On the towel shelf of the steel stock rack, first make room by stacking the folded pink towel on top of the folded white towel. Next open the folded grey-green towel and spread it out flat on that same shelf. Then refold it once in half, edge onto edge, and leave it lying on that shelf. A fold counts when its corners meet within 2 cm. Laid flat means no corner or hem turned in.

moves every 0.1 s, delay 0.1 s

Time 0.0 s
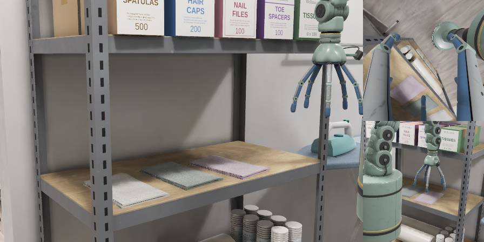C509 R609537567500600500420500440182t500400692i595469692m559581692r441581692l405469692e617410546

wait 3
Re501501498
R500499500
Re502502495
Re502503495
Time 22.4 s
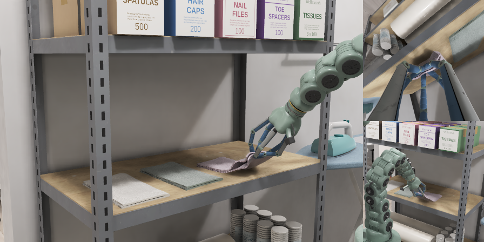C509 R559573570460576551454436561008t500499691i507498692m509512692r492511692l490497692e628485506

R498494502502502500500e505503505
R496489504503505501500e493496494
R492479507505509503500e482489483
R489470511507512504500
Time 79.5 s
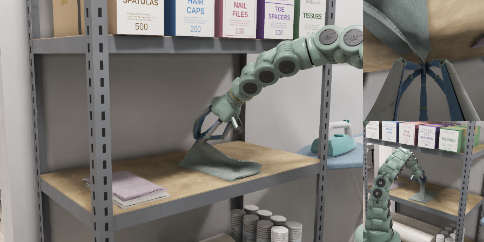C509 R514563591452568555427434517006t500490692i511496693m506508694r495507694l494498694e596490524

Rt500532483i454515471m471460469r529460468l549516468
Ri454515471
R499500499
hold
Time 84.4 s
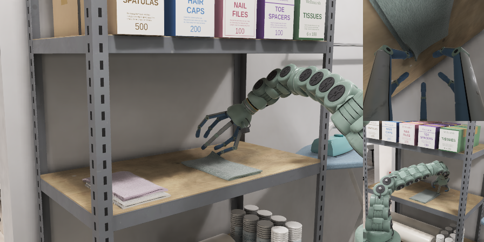C509 R524577627433569528449431551086t500450692i546485691m528539691r471539691l454485691e597517557

hold
R500499501
hold
hold
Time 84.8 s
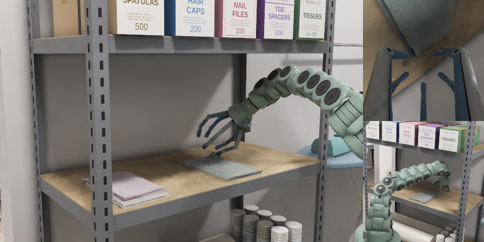C509 R525577628433569527449431551085t500451692i546485691m528539691r471539691l454485691e596518558

R503501502500501499500
R505503504499503499500
R506504505499504499500
R507503505500504499500
R510502507500506500500
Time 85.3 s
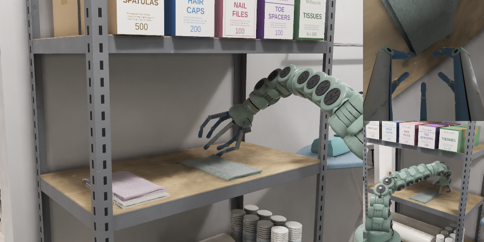C509 R527578630435570529450432553085t500451692i546485691m528539691r471539691l454485691e596518558

R512501508500507500500
R511502506500506500500e512493500
R508502504500505499500e510491501
hold
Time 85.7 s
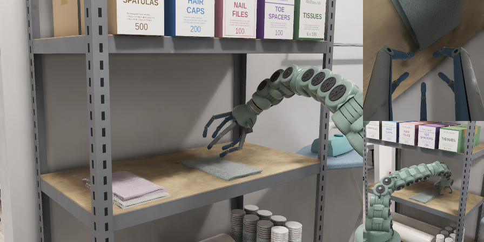C509 R531578633438570535455432557085t500451692i546485691m528539691r471539691l454485691e600517557

R500500500
hold
hold
R505497496501501501500
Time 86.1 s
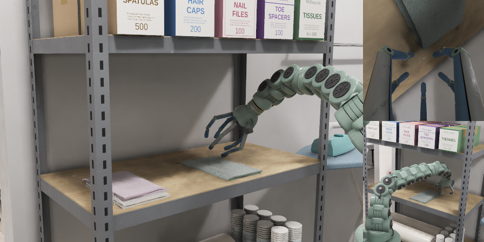C509 R532579634439571536456432558085t500451692i546485691m528539691r471539691l454485691e601516558

R510493492503501501500
R515488487506501501500
R516487483507501501500
R518484476507499498500
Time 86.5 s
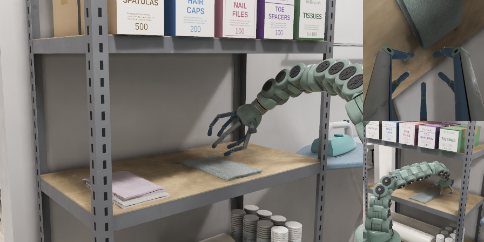C509 R536576631439568541457429556085t500451692i546485691m528539691r471539691l454485691e610511555

R518485471508496494500
R519488465509495491500
R521489460509494489500
R522490457509494487500
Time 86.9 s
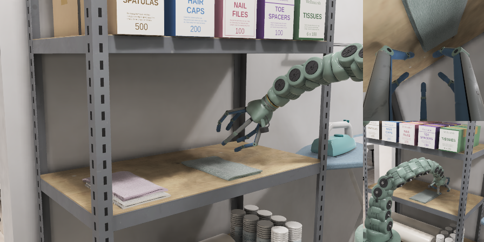C509 R544569619443567548451425545085t500451692i546485691m528539691r471539691l454485691e622499545

R522490456509494487500
R522491456507493487500
R522491455503493488500
R522490455501493489500
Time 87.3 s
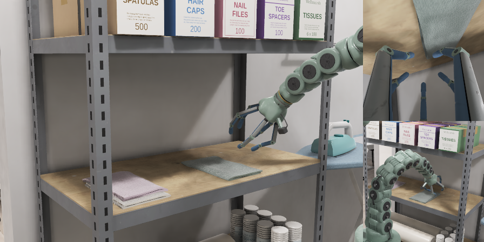C509 R554566600451569553434431529085t500451692i546485691m528539691r471539691l454485691e625487525

R522491454501493489500e520489465
R520492455500493489500
R519491459500494490500
R515493465500495491500
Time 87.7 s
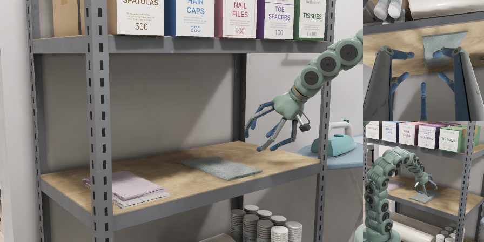C509 R564562580458575551421442520085t500451692i546485691m528539691r471539691l454485691e632482508

R511496474499496493500
R505497486499497496500
R502498495
hold
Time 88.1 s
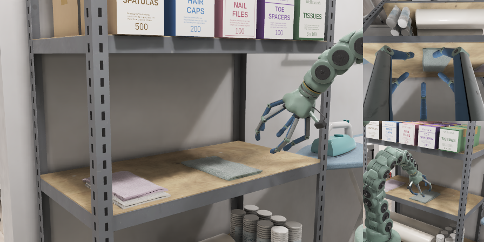C509 R570561569462578550415449515085t500451692i546485691m528539691r471539691l454485691e637480498

R499500500
hold
hold
hold
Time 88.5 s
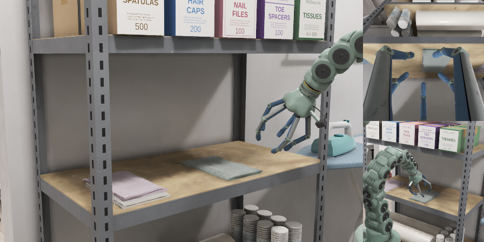C509 R570561569463579549415450515085t500451692i546485691m528539691r471539691l454485691e637480499

hold
hold
hold
hold
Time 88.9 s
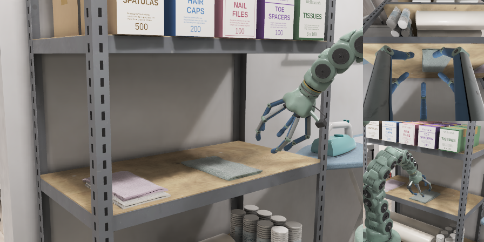C509 R570561569463579549415450515085t500451692i546485691m528539691r471539691l454485691e637480499

hold
hold
hold
hold
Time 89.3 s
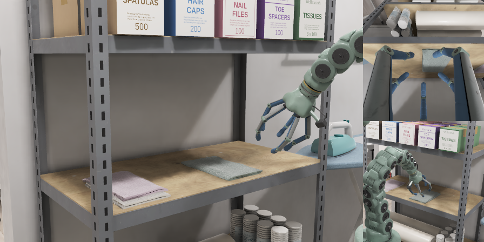C509 R570561569463579549415450515085t500451692i546485691m528539691r471539691l454485691e637480499

done
